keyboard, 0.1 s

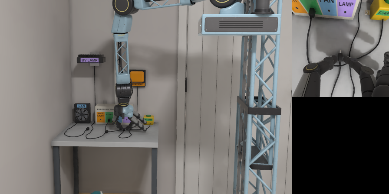R -128 507 2085, -2 87 49, 100 2 1, 15, tips 0 -20 176, 30 125 157, 0 18 178, -30 125 157. Base. Camera 534, 0 15 99, 100 0 0

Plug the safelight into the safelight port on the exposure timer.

> f1 x8 thumb 0 1 0 middle 0 -1 0
